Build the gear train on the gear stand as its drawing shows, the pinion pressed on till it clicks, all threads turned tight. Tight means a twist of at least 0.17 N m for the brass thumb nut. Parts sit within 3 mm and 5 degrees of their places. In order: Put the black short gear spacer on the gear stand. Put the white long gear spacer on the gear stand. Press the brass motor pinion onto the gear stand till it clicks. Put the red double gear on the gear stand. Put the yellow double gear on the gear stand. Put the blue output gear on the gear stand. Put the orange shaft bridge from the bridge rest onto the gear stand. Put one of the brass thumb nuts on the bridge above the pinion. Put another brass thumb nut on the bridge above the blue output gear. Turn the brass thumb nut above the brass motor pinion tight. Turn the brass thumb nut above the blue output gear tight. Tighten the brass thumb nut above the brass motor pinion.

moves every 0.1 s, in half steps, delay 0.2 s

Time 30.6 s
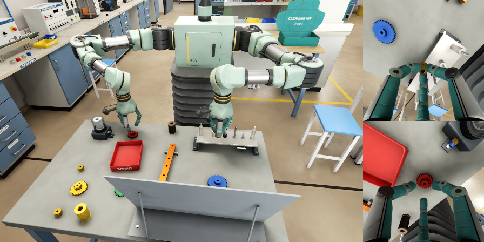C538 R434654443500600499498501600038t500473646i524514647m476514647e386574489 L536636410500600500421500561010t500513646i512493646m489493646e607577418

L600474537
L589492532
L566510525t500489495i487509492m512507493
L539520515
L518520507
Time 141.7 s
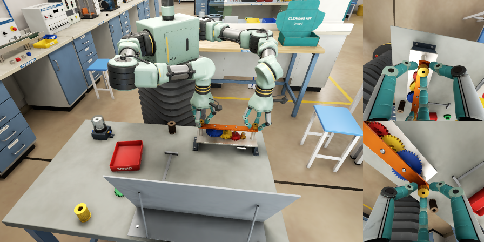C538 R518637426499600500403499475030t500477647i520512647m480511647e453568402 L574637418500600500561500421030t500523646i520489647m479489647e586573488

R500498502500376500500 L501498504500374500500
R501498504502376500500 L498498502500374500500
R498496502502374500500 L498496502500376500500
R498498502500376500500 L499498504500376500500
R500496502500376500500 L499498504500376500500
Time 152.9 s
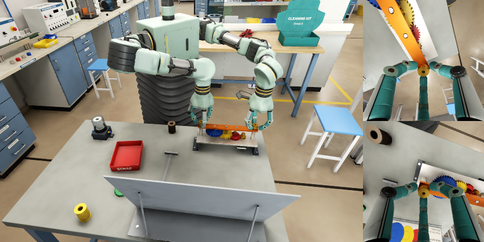C538 R518637426500600500593500464029t500477646i520511647m480511647e455555405 L574637418500600500506500600029t500523647i520489647m480489646e585584488

Rt500504500i499500499m501500499 Lt500499499i499501499m504502500
Rt500505500i499500499m501500499 Lt500500499m504502500
Rt500508496i487493494m512493494 Lt500490496i488507494m510506495
Rt500517491i475486485m524486486 Lt500481492i478513487m519511488
Rt500525484i466480474m533481475 Lt500479490i475514485m522513485
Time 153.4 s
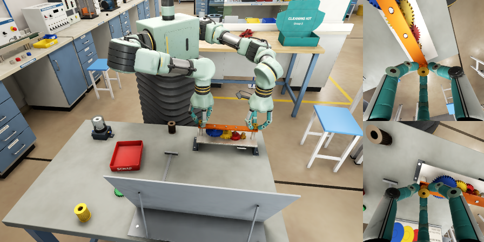C538 R518637426500600500593500464021t500483647i517510647m483510647e455555405 L574637418500600500506500600022t500519647i517490647m485491647e585584488

R499496504500516500500 L500496502500516500500i476514485
R499496504500558500500i467482475 L500496502500558500500t500481490
R499496504498598500500 L500496502500598500500i477515485
R501496504498622500500 L500496502498622500500t500478488i474516483m525513483
R500496502500628500500 L500496502498628500500t500476486i472518479m527515480
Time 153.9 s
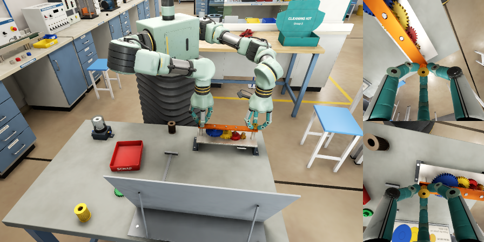C538 R518637426500600500584500445017t500484646i515509647m486509646e455555405 L574637418500600501526499597018t500517647i515491646m485492646e585584488

R500496502500628500500 L501496504498628500500t500474484i469519476m530517477
R498496502500628500500 L499496504500628500500m529517477
R498496502498630500500 L499496504500628500500
R498496502498630500500 L498496502500630500500t500475485
R498496502500630500500 L499496504500630500500
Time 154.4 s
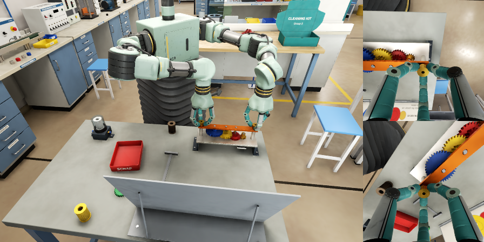C538 R518638426500600500500500400017t500484646i515509647m486509646e454560404 L574637418500600500595500530017t500516646i515491646m486492646e586579488

R498496502500628500500 L499496504500630500500e495490495
R498496502500628500500 L501496504500628500500
R498496502498628500500 L501496504498628500500
R498496502498630500500 L501496504498628500500
R498496502498630500500 L501494504500628500500
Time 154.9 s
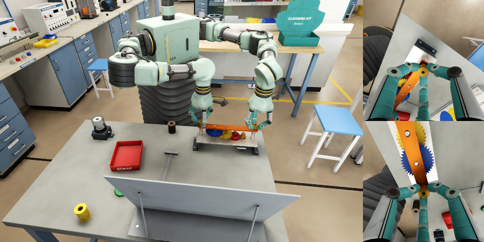C538 R518638426500600500415500447017t500484646i515508646m486508646e453565403 L574637418500600501576500435017t500516646i515490646m486492646e586575488

R498496502500630500500 L501494504500628500500
R496496503500628500500 L501496504500630500500i470520477m531516476
R496494503500628500500 L501494504498630500500
R496494503500628500500 L501494504498628500500
R498496502500630500500 L501494504498628500500
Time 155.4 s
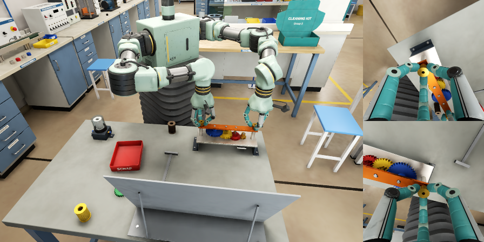C538 R518638426500600500410500544017t500483646i515508646m485508646e453572402 L574637418500600501485501401017t500516646i514491646m485492646e586571488

R499494504500630502500 L501494504500612500500
R499494504498630502500 L501494504500572500500
R499494504498612502500
R497494505498570500500 Li471521477
R497494505500530500500
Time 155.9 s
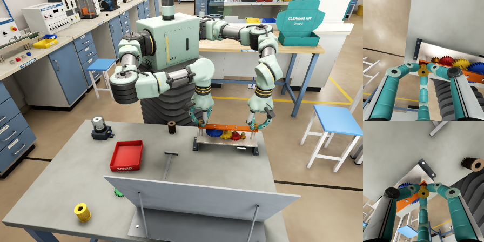C538 R518638426499600500490500599017t500484646i515508646m485508646e452579402 L573637418500600501418500442017t500516646i514490646m485492646e585568488

Ri467485476m530481477
hold
hold
R497494505500524500500 L501494504500532498500i472522477m532514475
R497494505500550500500 L501494504498566498500
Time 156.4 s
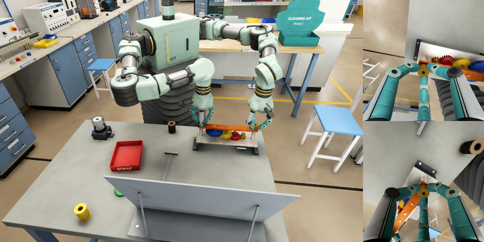C538 R518638426500600500511500599017t500484646i515507646m486509646e452582402 L574637418499600501418500443017t500516646i514490646m485493646e585568488

R497494505500568500500 L501494504498590500500e495504493
R497494505500566500500 L501494504500590500500
R497494505500546502500 L501494504500564500500
Ri465487476m529478477 L501494504i475524478m534512476
hold
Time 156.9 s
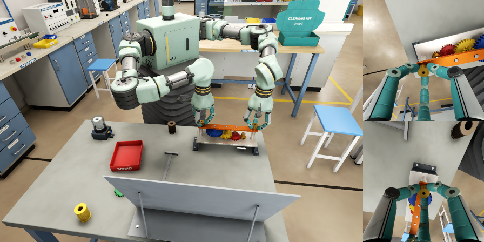C538 R518638426500600500548500588018t500484646i516506647m487511646e452585402 L573637418500600500400500492018t500517646i512489646m483495646e585568488

R499496504498502500500i465489476m528476476 Li476527477m535509476
hold
Ri466490477m529475475 Li476528477m535508476
R501496504500506500500
R501496504500536500500i466491477m528474475 Li477529477m535507476
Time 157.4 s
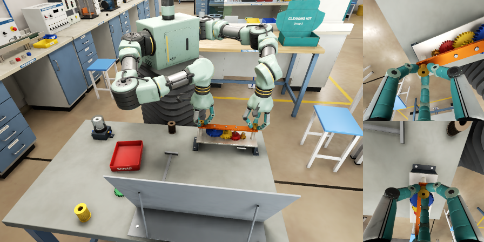C538 R518638426500600500553500584017t500484646i515506646m486512647e452585402 L574637419500600500400500499017t500517646i512488646m484496645e585568488

R501496504500570500500
R500496502500594500500 Lt499475485i477530476m536506476
R500496502500596500500i464494477m526471475
R500494502500568500500i464497477m525468474
R501494504500534500500 Lt499474485i477531476m536505476
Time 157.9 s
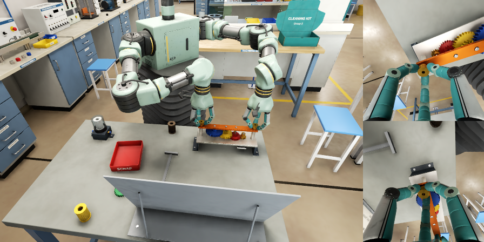C538 R518638426500600500583500555018t500484645i516502646m489515646e453588403 L574637419500600500400500499017t500517646i512488646m484495645e585568488

Rt501523486i464502479m524465474
hold
Rt501524485i466501479m523464473 Lt499474485i477532476m535505477
R502496498498504500500
R502496498498520500500t501524486i466501480m523463473
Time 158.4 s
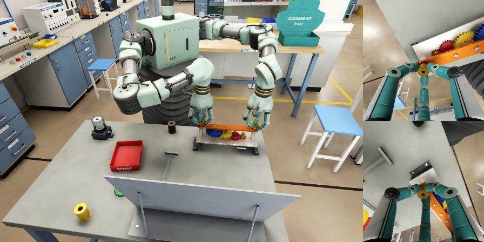C538 R518637427500600501594500535016t500485645i513504646m488515647e453591403 L574637419500600500400500499017t500517646i514489646m485494645e585568488

R502496498498536500500 Lt499473484i476531475m530511479
R502496498500532500500t501524485i466502480m522462472 Lt499471482i474522477m508518491
Lt500476486i474498486m497513501
Rt501524486i466504481m522461472 Lm498512500
Rt501524485 Lt500505501i498485507m482500514
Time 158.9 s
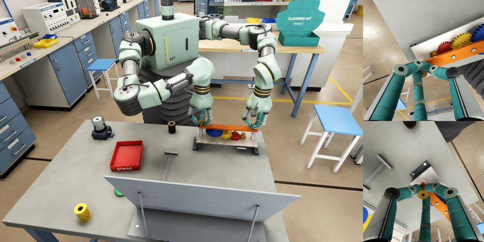C538 R518637427500600501598500520016t500485645i513504646m488515647e453592404 L572637418499600500400499500011t500512645i510512639m512495631e585568487

R501496496498502500500
Rt501518490i473500486m520468479 Lt500499499i503486506m479495512
Rt500507497i492499497m509490495 Lt500504499i509483503m468489510
Rt500499500i501500500m499500500 Lt500514499i516480502m458481508
R500496498t500498500i501501500m497501500 Lt500521499i520480500m452479507
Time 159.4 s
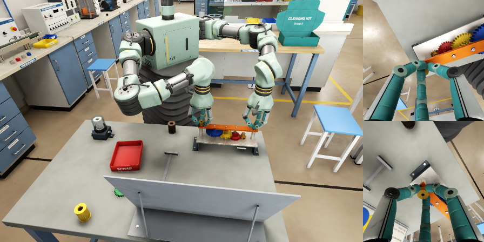C538 R518637427500600501598500519017t500484645i513505646m488515647e454592404 L573636418500600499400500500007t500516647i513505645m504497639e585567487

Rt500497499i501503499m495500500 Lt500514500i512487500m454479505
Rt500497500i501503499m496501500 Lt500504500i504495500m459481504
Rt500488501i510510500m488502500 Lt500499501i499500500m500499501
R500496502t500487501i514513500m487502500 Lm517507501
Ri511510500m490500500 Lm520509501
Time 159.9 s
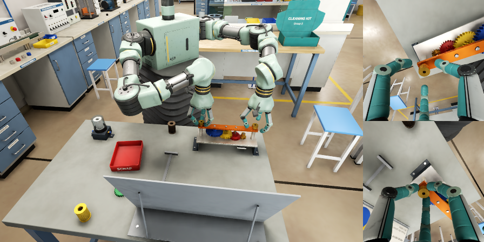C538 R518637426499600500598501518027t500480646i518507646m484517647e453592403 L574637418500600500400500500068t500534646i530482646m450474645e585568488

Ri505504500 Lt500499500
Ri500500501
Rt500499500i499499500
Ri499499500m499499500
Lm501500500
R499494504 L499494504
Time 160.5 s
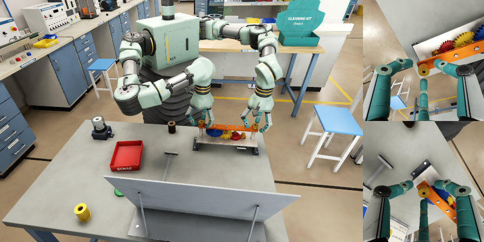C538 R518637426499600500598501518050t500467646i529517647m472517647e453592403 L574637418500600500400500499051t500533647i529483646m470484647e585568488

R499486504 L499486504
R500476502 L501474504
R500460502 L501460504
R498446502500498500500 L503446506500496500500
R489430496500488500500 L510430510500488500500
R479422488500480500500 L520422519500480500500
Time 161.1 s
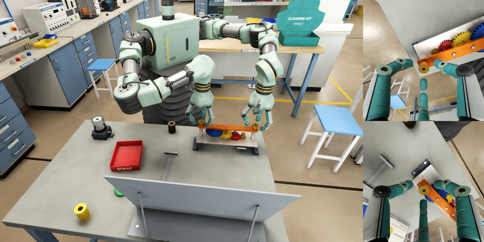C538 R518634426499600500598501518050t500467646i529517647m471516647e454589403 L574634418500600500400500499051t500533647i529483646m471483647e585565488

R472428481500478500500 L527428526500478500500
R470444481500480500500 L529444527500480500500
R473462485500486500500 L525462524500486500500
R479476488500490500500 L519476517500490500500
R489486494 L510486510
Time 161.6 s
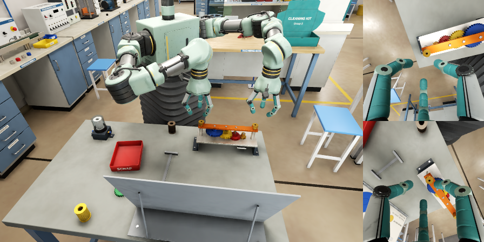C538 R514619423500600500595500531050t500467646i529517647m471516647e449578402 L578619422500600500401500487051t500533647i529483646m471483647e587556492

hold
hold
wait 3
R503498504
hold
hold
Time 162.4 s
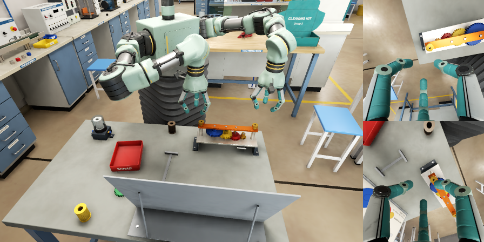C538 R511616421500600500594500535050t500467646i529517647m471516647e446575401 L581616424500600500402500482051t500533647i529483646m471483647e589554494

hold
L487514496500488500500t500496500i497501500m504502500
R499496504 L475532486500476500500t500495500i496502500
L466550480500468500500t500495500m504502500
L467556478500468500500t500495500i496502500m504502500
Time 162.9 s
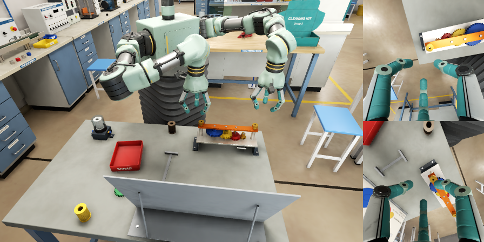C538 R511616421500600500594500535050t500467646i529517647m471516647e447575401 L580616423500600500402500480049t500532647i529484646m472484647e589554494

L475560484500474500500m504502500
L482560491498480500500i497502500m503502500
L494554499498488500500t500498499m502501499
L498544502t500493498i493504498m507504497
L501530504t500499500i499500500m502501500
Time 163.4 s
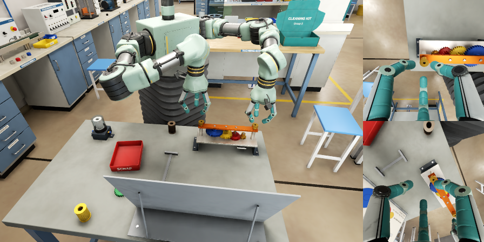C538 R511616421500600500594500535050t500467646i529517647m471516647e447575401 L574629418500600501409500459036t500525647i524486646m478487647e585563488

L499520504t500497499i495503498m505503498
L499510504t500504501i502499501m497498501
Lm497498501
hold
hold
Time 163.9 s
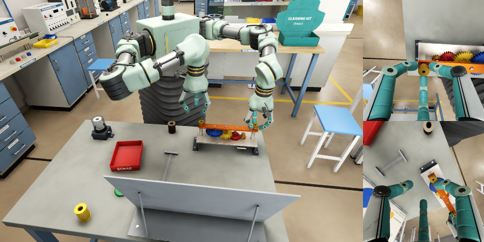C538 R511616421500600500594500535050t500467646i529517647m471516647e447575401 L574637418500600500410500457027t500522645i519489645m482490645e585568488

Lt500496500i497502500m502502500
Lm503502500
Lt500495500i496502500m503502500
Lt500496500i496502500m503502500
Lt500496500m503502500
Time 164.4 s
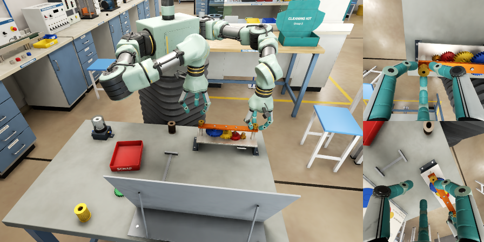C538 R511616421500600500594500535050t500467646i529517647m471516647e447575401 L574637418500600500410500457027t500521646i519489646m481489646e585568488

Lt500501500i496502500m504502500
Lt500501500i499501500m500499500
Lt500490495i489507494m511506494
Lt500479490i477513485m523513485
Lt500479489i476513484m524514484
L501496504500506500500t500482491i479512486m521512487
L501496504500542500500m521513487
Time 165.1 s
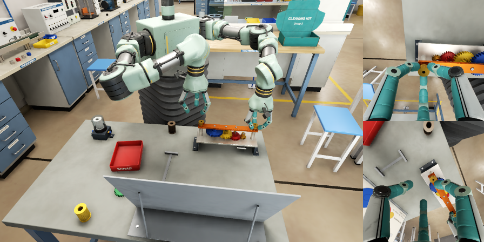C538 R511616421500600500594500535050t500467646i529517647m471516647e447575401 L574637418500600500410500457019t500518646i515492646m485491645e585568488

L501496504500584500500
L501496504500612500500m522512487
L501496504498614500500t500480490i479517485m526511484
L501496506498580500500t500477487i479521482m531509481
Lt500476486i478526479m533507479
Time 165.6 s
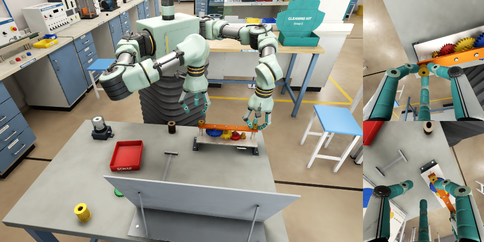C538 R511616421500600500594500535050t500467646i529517647m471516647e447575401 L574637418500600501400500497018t500517646i511488645m482495645e585567487

Lt500475485i480528479m533503480
L500494502500502498500i480530479m533502480
R500498502 Li481531478m533501480
Lt500481490i482524484m527503485
Lt500493497i494508496m509501496
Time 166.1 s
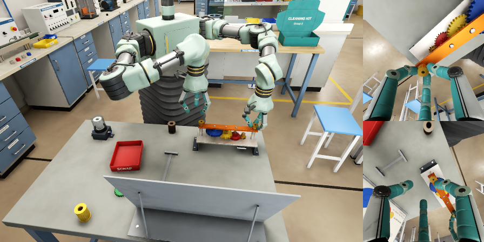C538 R511616421500600500594500535050t500467646i529517647m471516647e447575401 L574637419499600500405499532017t500517646i509485644m484500644e585567488

Lt500501500i501500500m499500500
Lt500502500i502499500m499499500
L500494502t500503500i503499500m499498500
Lt500503500i504499500m498497500
Lt500512500i513498501m490490501
Lt500512500i515499502m488485501
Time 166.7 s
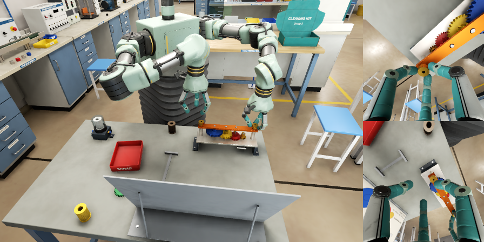C538 R511616421500600500594500535050t500467646i529517647m471516647e447575401 L574637418500600500405500532024t500520646i511483645m480499645e585566488

Li513500501m493488501
Li507501501
Li504501500
hold
L501496504i501500500
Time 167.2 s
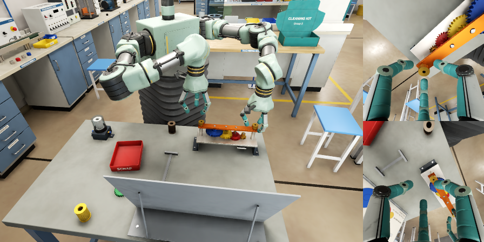C538 R511616421500600500594500535050t500467646i529517647m471516647e447575401 L574637418500600500405500532049t500533646i527483646m471485646e584566487

L501488504
L501476504
L501458504
L501444506500496500500
L510430512500488500500
L520424521500480500500e509464515
